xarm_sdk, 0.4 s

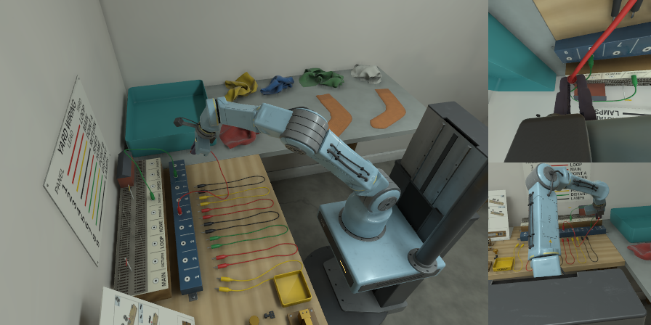R 622 -290 135, 46 -18 -87, 7 98 -16, 10. Base. Camera 620 565 865, -15 -71 -69, -98 20 0
arm.set_servo_cartesian([622.3, -290.0, 134.9, -169.3, 27.7, -179.0])
arm.set_gripper_position(121)
base.move(0.0, 0.0, 0.0)

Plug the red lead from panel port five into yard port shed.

arm.set_servo_cartesian([646.7, -277.8, 168.0, -166.1, 9.7, -140.5])
arm.set_gripper_position(5)
